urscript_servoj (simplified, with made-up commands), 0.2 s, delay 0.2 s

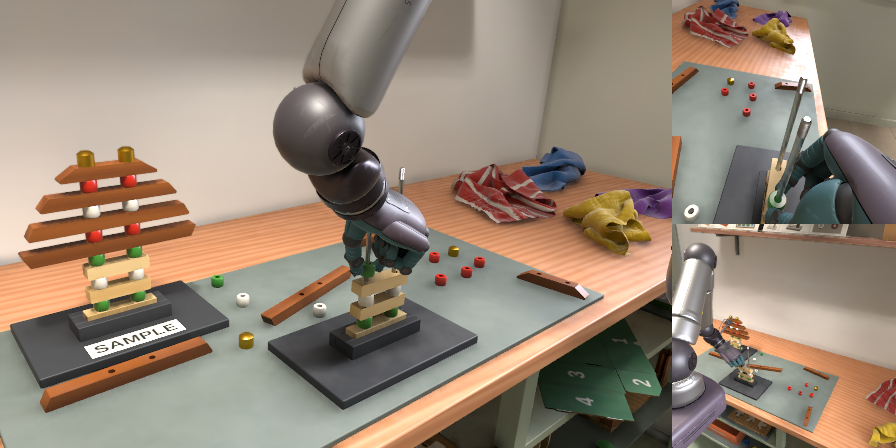R joints -26 53 12 105 120 -62 17, 464 108 129, 41 -11 -91, -26 -96 0, 5, tips 15 33 124, 16 61 125, 7 44 67, -10 42 60, -22 40 54. Torso joints 852. Base. Camera 29 537 394, 71 -62 -33, -64 -77 4
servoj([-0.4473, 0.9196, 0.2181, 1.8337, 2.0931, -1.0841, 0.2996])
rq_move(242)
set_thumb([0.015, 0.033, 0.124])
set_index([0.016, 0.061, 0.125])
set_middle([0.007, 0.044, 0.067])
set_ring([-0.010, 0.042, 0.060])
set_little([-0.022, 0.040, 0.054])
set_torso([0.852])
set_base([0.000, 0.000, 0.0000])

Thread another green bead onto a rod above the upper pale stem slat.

servoj([-0.4496, 0.9393, 0.2142, 1.8282, 2.0839, -1.0743, 0.3124])
rq_move(255)
set_thumb([0.015, 0.037, 0.123])
set_index([0.016, 0.057, 0.125])
set_ring([-0.010, 0.042, 0.059])
set_little([-0.021, 0.041, 0.053])
